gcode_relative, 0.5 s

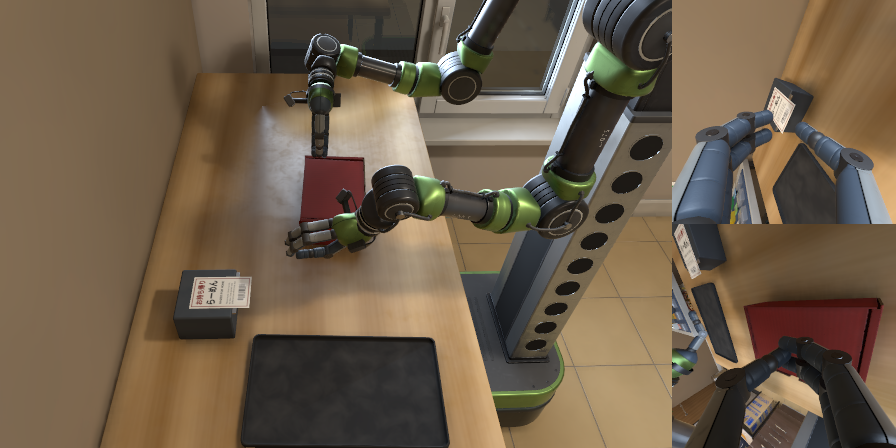R 533 -42 152, 3 58 -82, -5 -82 -58, 0, tips 0 -1 143, 12 3 145, -12 2 145. L 582 264 153, 89 0 -46, -44 -28 -85, 24, tips 0 21 146, 12 -20 147, -12 -20 147. Base. Camera 568 948 928, -6 -69 -72, -100 5 3

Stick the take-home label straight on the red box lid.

T1 G91 G1 X0.0 Y0.4 Z0.0
T1 M100 (thumb) 0.0 -13.5 6.7
T1 M100 (index) 0.0 10.0 5.0
T1 M100 (middle) 0.0 10.6 5.0
T2 G91 G1 X10.3 Y25.1 Z-39.7 A9.1 B-3.1 C-5.3 S23.8
